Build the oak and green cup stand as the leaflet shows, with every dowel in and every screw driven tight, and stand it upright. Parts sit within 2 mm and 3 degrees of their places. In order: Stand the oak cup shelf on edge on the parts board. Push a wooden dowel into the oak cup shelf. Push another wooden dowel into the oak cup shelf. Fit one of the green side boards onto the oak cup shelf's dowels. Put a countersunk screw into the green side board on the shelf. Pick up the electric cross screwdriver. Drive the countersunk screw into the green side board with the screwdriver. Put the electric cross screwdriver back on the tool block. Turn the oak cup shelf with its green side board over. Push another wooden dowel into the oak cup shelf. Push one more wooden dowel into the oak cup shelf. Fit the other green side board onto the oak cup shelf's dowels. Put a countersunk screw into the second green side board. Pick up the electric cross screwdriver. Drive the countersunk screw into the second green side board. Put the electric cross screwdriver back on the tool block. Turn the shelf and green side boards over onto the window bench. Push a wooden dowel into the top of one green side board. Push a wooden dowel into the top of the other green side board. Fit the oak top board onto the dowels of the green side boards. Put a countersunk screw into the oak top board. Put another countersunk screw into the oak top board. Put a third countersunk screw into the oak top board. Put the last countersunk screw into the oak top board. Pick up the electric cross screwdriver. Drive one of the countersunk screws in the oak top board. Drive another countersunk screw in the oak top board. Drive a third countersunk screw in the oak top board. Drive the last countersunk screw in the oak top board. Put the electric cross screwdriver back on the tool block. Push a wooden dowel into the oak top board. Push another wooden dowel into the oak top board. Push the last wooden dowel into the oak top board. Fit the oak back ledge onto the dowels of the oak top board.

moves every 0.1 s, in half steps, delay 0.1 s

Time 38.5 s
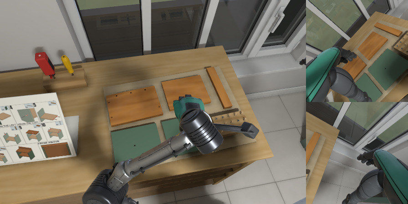C560 R629636356500600500504500600096t515488623i521606624m504606625r487607622l472604602e678642288 L529637313500600501494501400096t515512623i521394624m504394625r487393622l472396602e471649267

hold
R499492497 L499494497
R501478496e503472488 L501480496e501484498
R499460494502500501500e504448479 L501462496503500499500e502466494
R500442493e503430473 L500446493e502450489
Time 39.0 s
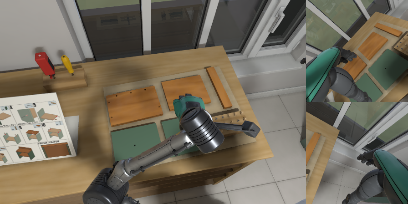C560 R629633356500600500504500600096t515488623i521606624m504606625r487607622l472604602e678640287 L529634313500600501494501400096t515512623i521394624m504394625r487393622l472396602e471648268

R500442493e496430476 L500442493e506448494
R501440498e492432480 L499440497e508446498
R501450503e492440483 L499448504e507452497
R499460504e495450485 L499458504e505458496
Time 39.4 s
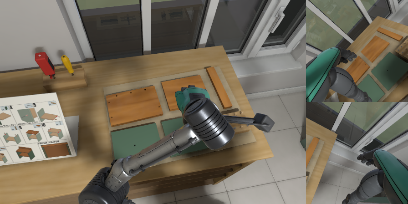C560 R629620355500600501504499600096t515488623i521606624m504606625r487607622l472604602e677625282 L529622312500600502494502400096t515512623i521394624m504394625r487393622l472396602e473637266

R501462503e494450487 L501462503e505460496
R502464501e496454488 L500464500e503464495
R500466500e495458489 L500466500500500500500e504466498
R501472503e496462492 L501470503e504470498
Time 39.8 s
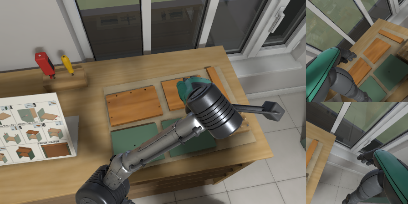C560 R630613355500600501504499600096t515488623i521606624m504606625r487607622l472604602e676615279 L529614313500600502494502400096t515512623i521394624m504394625r487393622l472396602e473629266

R499484504e500468493 L501482506499500502500e501476496
R499498504498500499500e503482495 Le499488494
hold
hold
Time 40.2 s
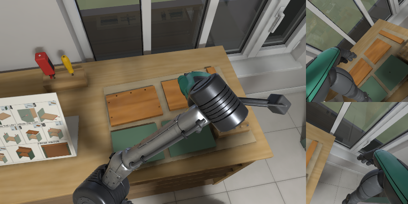C560 R630610356501600500504500600096t515488623i521606624m504606625r487607622l472604602e676608277 L529611313499600501494501400096t515512623i521394624m504394625r487393622l472396602e474624265

hold
hold
Rm500499500
Ri498500500m500488501r500494501l500499500
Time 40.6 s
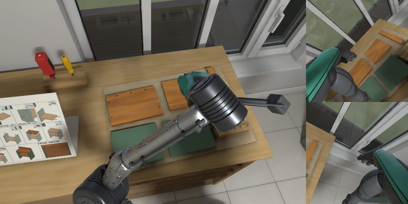C560 R630610356501600500504500600096t515488623i521606624m504606625r487607622l472604602e676608277 L529611314499600501494501400096t515512623i521394624m504394625r487393622l472396602e474624265

Ri496500500m500457488r500467498l502482507
Ri495500500m502442464r502438474l505451500
Rm502456455r502445453l507438474
Ri498500500m502480465r503469452l505456455
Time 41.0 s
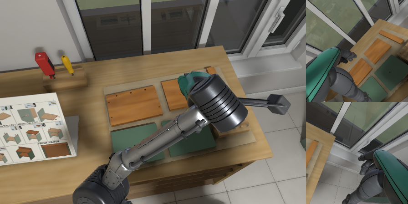C560 R629610356501600500504500600076t515488623i517605624m505553602r487556609l474568608e676608277 L529611313499600501494501400096t515512623i521394624m504394625r487393622l472396602e474624265

Rl503484459
Rm500498493r500499491
Rm500500496r500500498
Rr501500498
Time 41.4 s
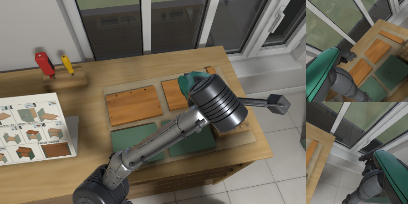C560 R629610356501600500504500600071t515488623i516605624m506543577r490539570l479539562e676608277 L529611313499600501494501400096t515512623i521394624m504394625r487393622l472396602e474624265

Rl500500499 Li498500500m500512501r500507501l500501500
Rr500500498 Li496500500m500543488r500533498l502518507
Rr500501497 Li495500500m501558464r502561474l505549500
Lm502544455r502555453l507562474
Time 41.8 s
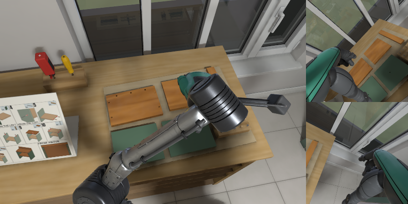C560 R629610356501600500504500600072t515488623i516605624m506544575r490539568l478539560e676608277 L529611313499600501494501400088t515512623i518395624m504424620r487416622l473406607e474624265

Li498500500m502520465r504531452l505544455
Lm501505485r502507473l503515461
Lm500502493l501500480
Lm500500495r500500495
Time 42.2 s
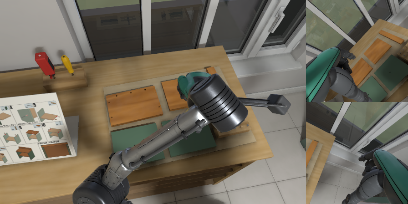C560 R629610356501600500504500600072t515488623i516605624m506544575r490540566l478539560e676608277 L529611313499600501494501400072t515512623i516395624m506456578r490460571l478461565e474624265

Lr500499495l501500496 B501499503
Lm500500499l500500498 B505497513
B511493528
B516489543
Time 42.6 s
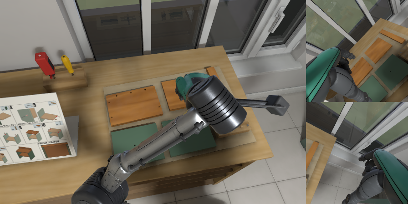C560 R627610357501600500502500600072t515488623i516605624m506544575r490540566l478539560e675608279 L527611312499600501497501400072t515512623i516394624m506456574r490459566l479461560e473624264

L502502508498500499500 B521485556
B525483565
B528482571
B528482573
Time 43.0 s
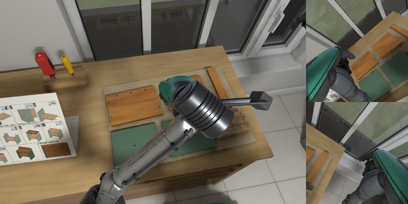C560 R608610372500600500485500599072t515488623i516605624m506544575r490540566l478539560e670608300 L518611311500600501514501401072t515512623i516394624m506456575r490459566l479461560e473624254

B527482572
B525484565
B521486555
B516489542
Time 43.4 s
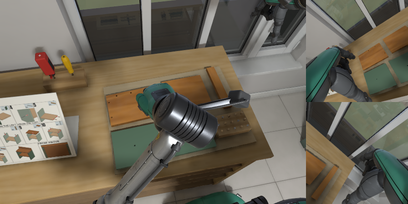C560 R586610383501600500468500595072t515488623i516605624m506544575r490540566l478539560e657608326 L508611307500600500531501405072t515512623i515394624m506456575r490459566l479461560e474624241

B510493527
B504497512
hold
hold
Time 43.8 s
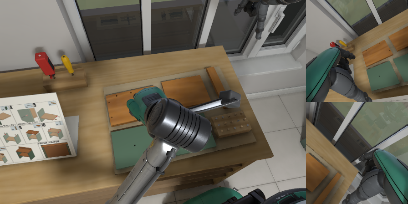C560 R574610387501600500460500592072t515488623i516605624m506544575r490540566l478539560e651608336 L503611304500600500539500408072t515512623i515394624m506456575r490459566l479461560e475624235

hold
hold
hold
hold
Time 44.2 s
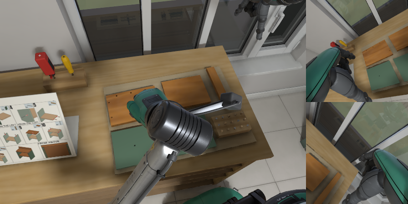C560 R575610386500600500460500592072t515488623i516605624m506544575r490540566l478539560e651608336 L503611304500600500539501408072t515512623i515394624m506456575r490459566l479461560e475624235

hold
hold
R498500499
R494504498498500503500
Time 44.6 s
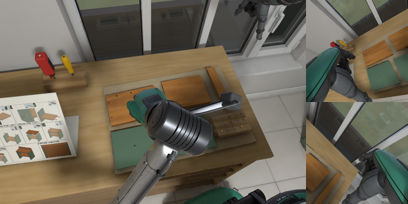C560 R575610386500600500460500592072t515488623i516605624m506544575r490540566l478539560e651608336 L503611303500600500539501408072t515512623i515394624m506456575r490459566l479461560e475624235

R483508496495498511500
R471512490491496518500e505510503
R460516484486496525500e504510505
R450520477480496530500e509516504
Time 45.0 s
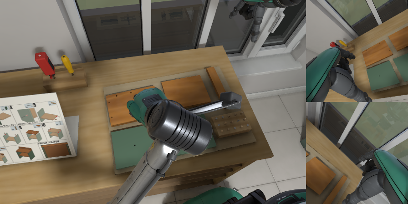C560 R570612384492600495458501591072t515488623i515605624m506544575r490540566l478539560e651610337 L503611304500600500539501408072t515512623i515394624m506456575r490459566l479461560e475624235

R442520472475496538500e510522507
R435516464468496546500e512526508
R429510458459498552500e512528508
R428502450448502557500e514532507
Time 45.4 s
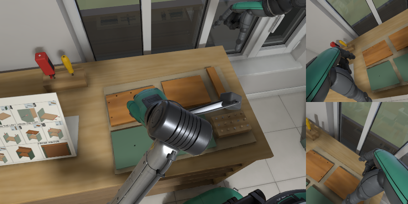C560 R556616377465590475455507589072t515488623i515605624m506544575r490540566l478539560e653614338 L503611304500600500539501408072t515512623i515394624m506456575r490459566l479461560e475624235

R430494447439506560500e516538508
R436478448428508565500e519540508
R446464455416510567500e520540506
R459452468404514566500e517546507
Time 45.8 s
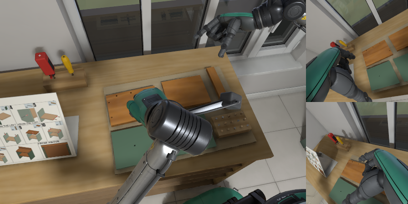C560 R540612365432548444451527583072t515488623i515606624m506544575r490540566l478539560e655621339 L503611304500600500539501408072t515512623i515394624m506456575r490459566l479461560e475624235

R473448487393516564500e518550505
R490446515382520564500e522550503
R508452543371522561500e527548499
R524474573362524558500e525552498
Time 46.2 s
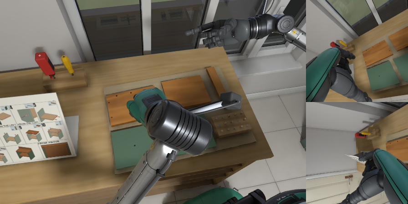C560 R535598364421467449440559554072t515488623i515606624m506544575r490540566l478539560e659630340 L503611304500600500539501408072t515512623i515394624m506456575r490459566l479461560e475624235

R538502599357524554500e528552494
R550542617351526553500e529552493
R559586625347530550500
R565634619343534546500
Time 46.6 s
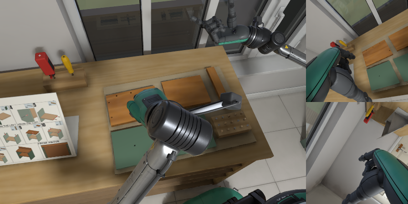C560 R544599388441424527421561498072t515488623i515606624m506544575r490540566l478539560e665639339 L503611304500600500539501408072t515512623i515394624m506456575r490459566l479461560e475624235

R571676599343538543500
R575708568345544539500
R571708537352548539500
R554664516370550541500e499526494
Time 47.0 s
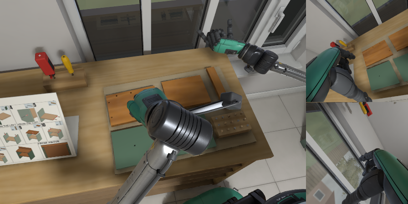C560 R560639410475488596404516478072t515488623i515606624m506544575r490540566l478539560e671649337 L503611304500600500539501408072t515512623i515394624m506456575r490459566l479461560e475624236

R532608506393550547500e481510504
R515566503410552549500e471504507
R509550497420554546500e466504509
R507542490427554543500e466502509
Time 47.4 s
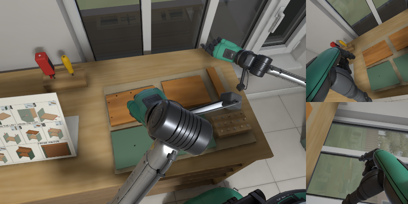C560 R567664411501556583404478515072t515488623i515606624m506544575r490540566l478539560e669653336 L503611304500600500539501408072t515512623i515394624m506456575r490459566l479461560e475624235

R504538483433554540500e468502508
R503536481440552537500e470502506
R500530478448550533500e472502506
R499526476453548529500e473502504
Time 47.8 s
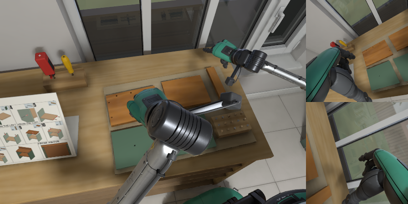C560 R568673406505589546426472561072t515488623i515606624m506544575r490540566l478539560e662653338 L503611304500600500539501408072t515512623i515394624m506456575r490459566l479461560e475624235

R499522476456546524500e476502504
R499518476461544520500e479500503
R498516477467540517500e479500503
R499512480471534515500e484502502
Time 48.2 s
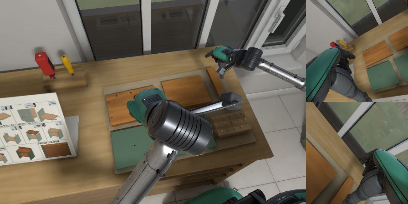C560 R568678401500598519451484586072t515488623i515606624m506544575r490540566l478539560e658654338 L503611304500600500539501408072t515512623i515394624m506456575r490459566l479461560e475624235

R499508483476528511500e484500502
R500508486481522507500e487500501
R499504490487518506500
R500502493492512504500
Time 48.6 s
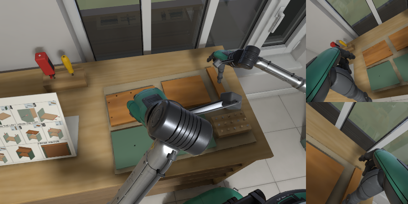C560 R567680396493600501473498596072t515488623i515606624m506544575r490540566l478539560e655654339 L503611304500600500539501408072t515512623i515394624m506456575r490459566l479461560e475624235

R501502496496506502500
hold
hold
R500498500
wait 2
R503542499497500508500t500502500i500499500 L506532528500502500500t500498500i500501500e498504489
